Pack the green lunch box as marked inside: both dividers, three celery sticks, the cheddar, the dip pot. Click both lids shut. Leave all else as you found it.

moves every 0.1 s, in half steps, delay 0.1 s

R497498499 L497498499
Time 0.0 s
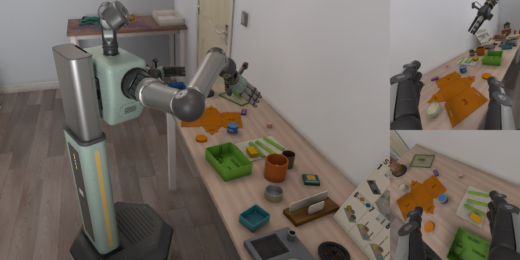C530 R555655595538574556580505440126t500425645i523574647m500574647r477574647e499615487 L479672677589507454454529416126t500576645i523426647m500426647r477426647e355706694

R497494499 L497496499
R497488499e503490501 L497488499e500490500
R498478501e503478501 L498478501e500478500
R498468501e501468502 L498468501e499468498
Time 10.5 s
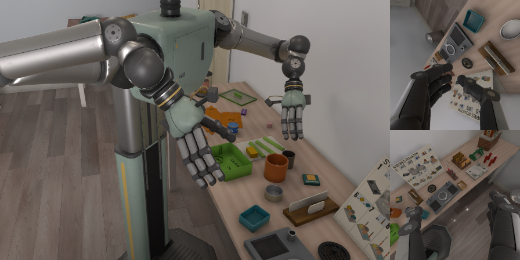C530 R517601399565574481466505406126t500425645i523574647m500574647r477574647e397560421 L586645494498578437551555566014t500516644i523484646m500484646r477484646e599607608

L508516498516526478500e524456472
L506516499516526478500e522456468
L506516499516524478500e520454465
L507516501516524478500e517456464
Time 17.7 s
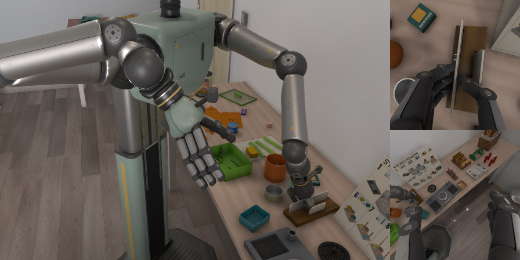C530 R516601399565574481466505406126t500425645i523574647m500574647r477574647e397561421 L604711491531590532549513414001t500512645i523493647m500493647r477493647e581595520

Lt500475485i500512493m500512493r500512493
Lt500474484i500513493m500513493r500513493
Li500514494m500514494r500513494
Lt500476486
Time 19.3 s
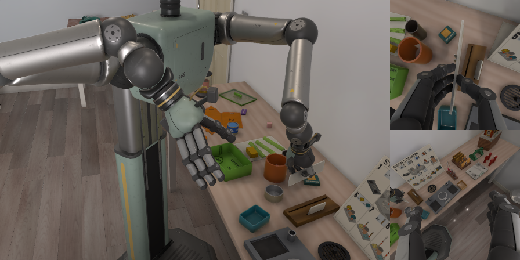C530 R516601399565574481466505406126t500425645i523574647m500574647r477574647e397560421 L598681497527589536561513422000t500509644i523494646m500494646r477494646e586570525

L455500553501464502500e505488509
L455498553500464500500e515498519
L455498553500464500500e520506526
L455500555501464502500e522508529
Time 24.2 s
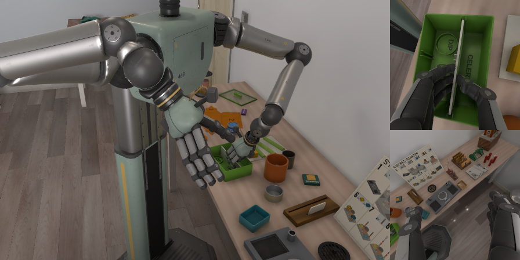C530 R516601399565574481466505406126t500425645i523574647m500574647r477574647e397560421 L547713553467589531587515548000t500509643i523494646m500494646r477494646e604604579

hold
hold
Lt500487494i500507497m500507497r500507497
Lt500499500i500501500m500501500r500501500
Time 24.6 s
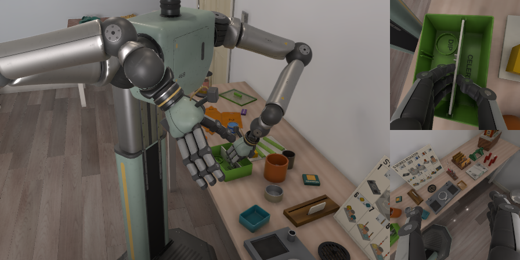C530 R516601399565574481466505406126t500425645i523574647m500574647r477574647e397560421 L547713553467589531587515548000t500509643i523494646m500494646r477494646e604604579

Lt500501500i500499500m500499500r500499500
hold
Lt500500499i500499500m500499500r500499500
Lt500501500i500499500r500499500
Lt500505500i500495500m500495500r500495500
Lt500508501i500492500m500491500r500492500
Lt500508501i500493500m500493500r500493500
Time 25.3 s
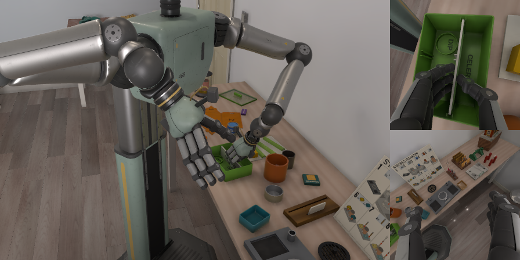C530 R517601399565574481466505406126t500425645i523574647m500574647r477574647e397560421 L547713553467589531587515548004t500512644i523491646m500491646r477491646e604604579

Lt500505501r500496500
Lt500502500
hold
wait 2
L499482503t500504500i500496500m500496500r500496500
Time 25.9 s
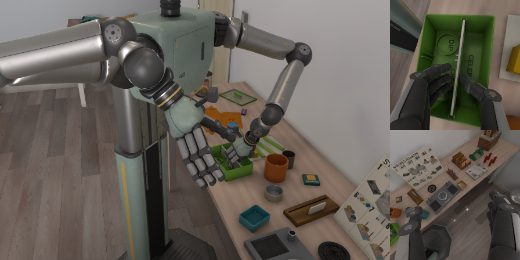C530 R516601399565574481466505406126t500425645i523574647m500574647r477574647e397560421 L547713553467589531587515548017t500519645i523484646m500484646r477484646e604604579

L499460503
L501436502t500502500r500496500
L499416503
L499404503
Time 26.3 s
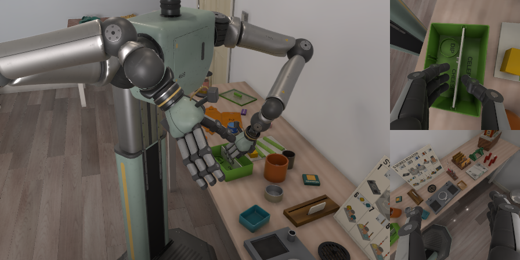C530 R517601399565574481466505406126t500425645i523574647m500574647r477574647e397560421 L547705553467589531587515548023t500522645i523481646m500481647r477481646e605600581

L499398503e509432513
L500398504e507408505
L499396503e504410507
L499396503e497418515
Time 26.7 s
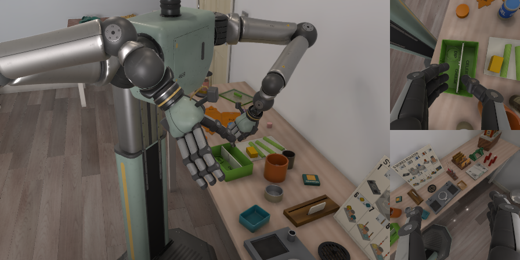C530 R517600399565574481466505406126t500425645i523574647m500574647r477574647e397560421 L547680553468590531587515548024t500522645i523480647m500480647r477480646e607579585

L502398499500498500500e490408516
L517416484500488496500e488418515
L535436468500478491500
L547466455501470488500
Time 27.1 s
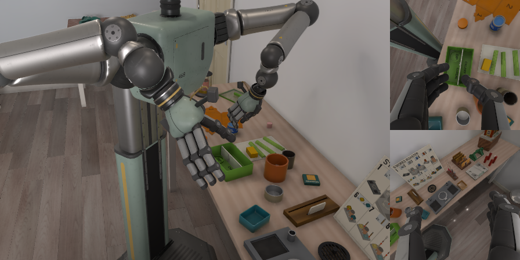C530 R516600399565574481466505406126t500425645i523574647m500574647r477574647e397561421 L549661552468590529585513551024t500522645i523480647m500480647r477480646e605565588

L549488452500468487500
L549498452499468485500
L549500452498468483500e499486489
L549500452498468483500e495470482
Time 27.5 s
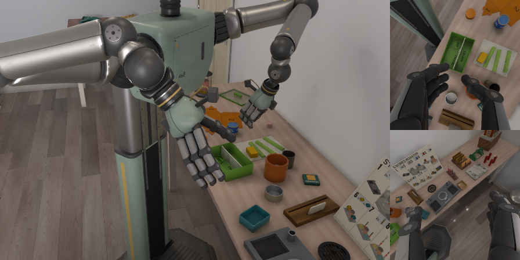C530 R517601399565574481466505406126t500425645i523574647m500574647r477574647e397561421 L561657539472594521569505572024t500522645i523480647m500480647r477480646e604560588

L549498452499468485500e495472478
L549498452499466485500e497484477
L547500453498468483500
L549500452496468484500
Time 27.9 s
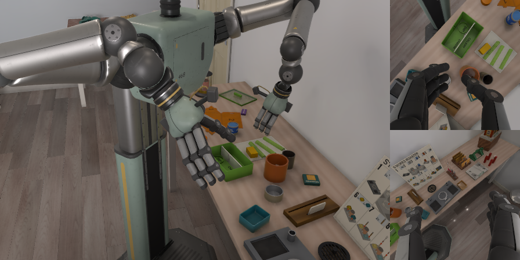C530 R516601399565574481466505406126t500425645i523574647m500574647r477574647e397561421 L571657529478596515552499585024t500522645i523480647m500480647r477480646e603556584

L549498452497468486500
L550498453495468487500
L549500452492466489500
L548500454491466491500e500500487
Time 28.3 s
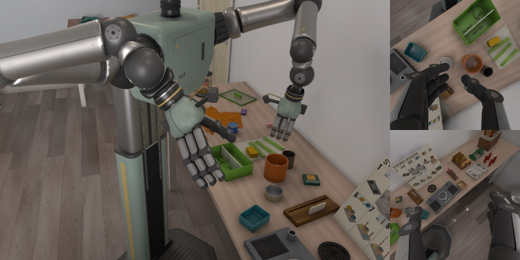C530 R517601399565574481466505406126t500425645i523574647m500574647r477574647e397561421 L584657516487599507526496597024t500522645i523480647m500480647r477480646e604557579

L550498453492466493500
L548498454492466493500
L547500453491466491500
L547498453491468491500
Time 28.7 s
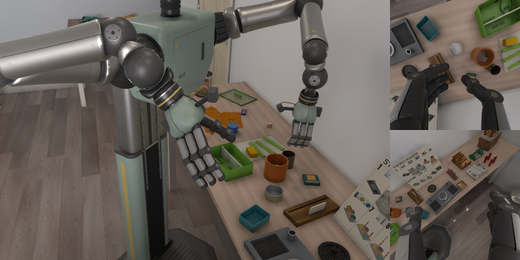C530 R516601399565574481466505406126t500425645i523574647m500574647r477574647e397561421 L595657505492600499499501600024t500522645i523480647m500480647r477480646e604558575

L549498452491466491500
L549498452491466491500
L549502452491466491500e499508471
L547516453491468491500e500520470
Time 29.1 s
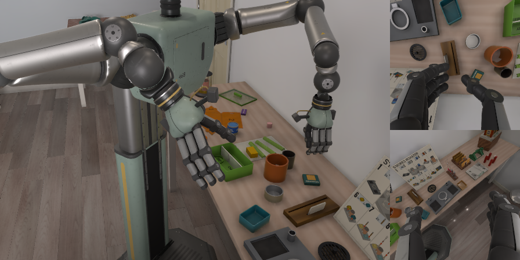C530 R517601399565574481466505406126t500425645i523574647m500574647r477574647e397561421 L606657494499600491474508596024t500522645i523480647m500480647r477480646e604560569

L544536459492470493500e503540467
L527568474495480494500e504552469
L511592492496492497500e504556478
L503604501497498499500
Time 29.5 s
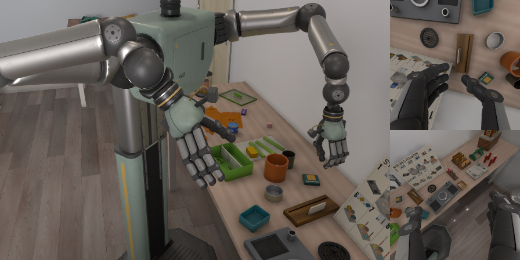C530 R517601399565574481466505406126t500425645i523574647m500574647r477574647e397560421 L614668486506599487457514589024t500522645i523480647m500480647r477480646e605570563

L499600503
L497594504
L497582504
L497564504e494534485
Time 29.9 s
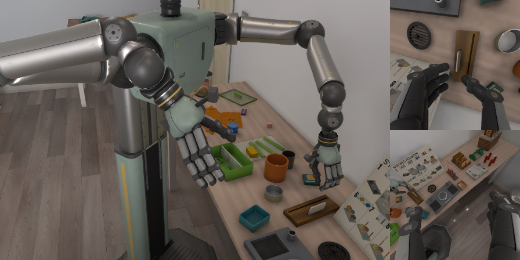C530 R517601399565574481466505406126t500425645i523574647m500574647r477574647e397560421 L615688486506599487457514589024t500522645i523480647m500480647r477480646e605581560

L499538503
L499518503
hold
hold
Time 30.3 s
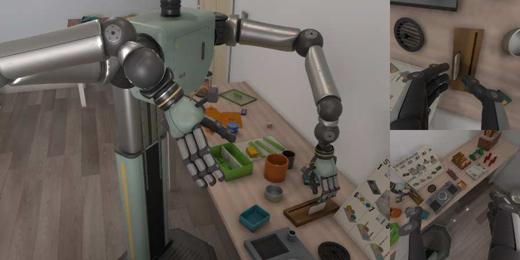C530 R517601399565574481466505406126t500425645i523574647m500574647r477574647e397560421 L615698486506599487457514589024t500522645i523480647m500480647r477480646e604586558

hold
L501514497
L501532493500498500500
L499538494
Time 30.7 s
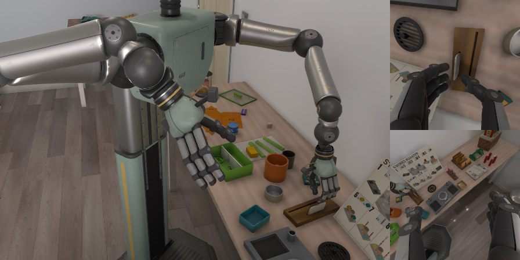C530 R516601399565574481466505406126t500425645i523574647m500574647r477574647e397560421 L615701485506599487457514589024t500522645i523480647m500480647r477480646e603589556

L500536496
L500532500499500498500
L499524503
L499512503
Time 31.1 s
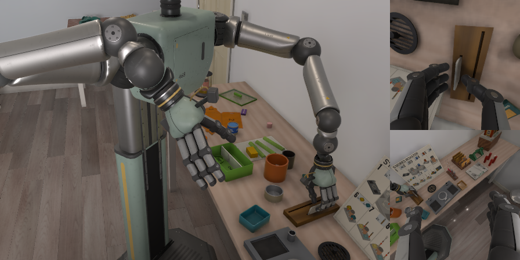C530 R517601399565574481466505406126t500425645i523574647m500574647r477574647e397560421 L615708484506599487456514589024t500522645i523480647m500480647r477480646e602593554

hold
hold
Lt500499500i500502500m500502500r500501500
Lt500496500i500505500m500505500r500505500
hold
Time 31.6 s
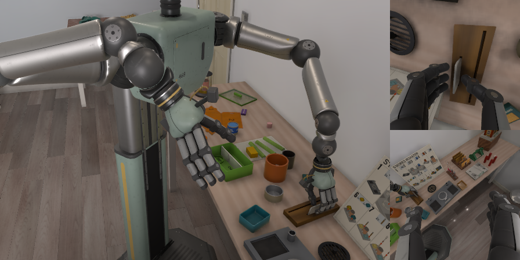C530 R516601399565574481466505406126t500425645i523574647m500574647r477574647e397560421 L615710484507599487456515589023t500521645i523481647m500481647r477480646e602595554

Lt500496500i500505500m500505500r500505500
Lt500496500i500505500m500505500r500505500
Lt500496500i500505500m500505500r500505500
Lt500496500i500505500m500505500r500505500
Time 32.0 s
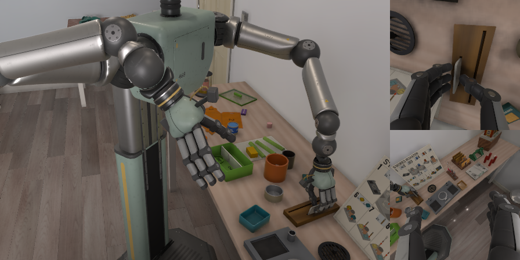C530 R517601399565574481466505406126t500425645i523574647m500574647r477574647e397560421 L615710484507599487456515589012t500517645i523487647m500487647r477486647e602594554

Lt500496500i500505500m500505500r500505500
Lt500496500i500505500m500505500r500505500
Lt500496500i500505500m500505500r500505500
Lt500496500i500505500m500504500r500505500
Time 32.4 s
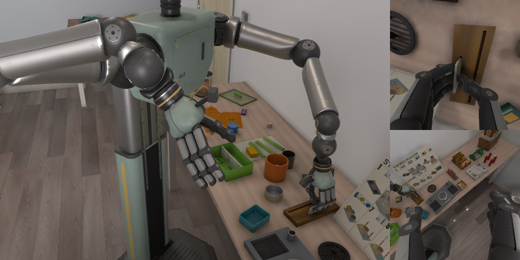C530 R517601399565574481466505406126t500425645i523574647m500574647r477574647e397560421 L615710484507599487456515589002t500513645i523493647m500493647r477492647e602594554

Lt500496499i500502499m500502499r500502499
L499500503t500486493i500507496m500507496r500507496
Lt500476486i500512493m500512493r500511493
Lt500474484i500513493m500513493r500513493
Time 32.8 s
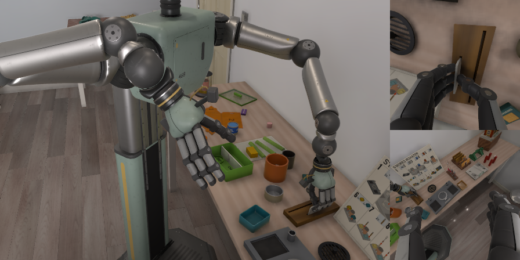C530 R516601399565574481466505406126t500425645i523574647m500574647r477574647e397560421 L615710484507599487456515589000t500511644i523494646m500494646r477494646e602594554

Lt500475485i500513494m500514494r500513494
hold
Lt500476486
hold
L499496503
L499480503
L499460503
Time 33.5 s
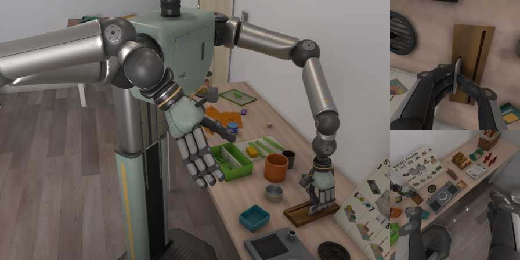C530 R517601399565574481466505406126t500425645i523574647m500574647r477574647e397560421 L615709484507599487456515589000t500510644i523494646m500494646r477494646e602594555

L499436503e508456507
L500418504
L500404504
L499400503
